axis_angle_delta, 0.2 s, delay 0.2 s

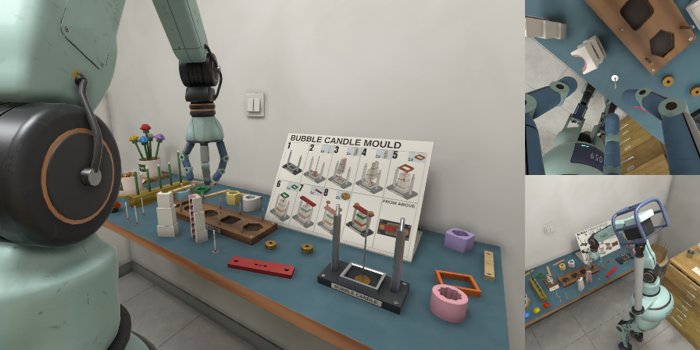R 409 127 987, 0 -1 -100, 5 -100 1, 47, tips 0 -52 146, 18 10 146, -18 10 147. Base. Camera -156 -291 1174, 87 41 -26, 42 -91 -2

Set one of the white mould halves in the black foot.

position: 0.6 9.9 -1.6; rotation: 0.01 -0.01 1.00 12.4; gripper: 4.7; thumb: 0.0 0.0 0.0; index: 0.0 0.0 0.0; middle: 0.0 0.0 0.0
base: 0.0 0.0 0.0
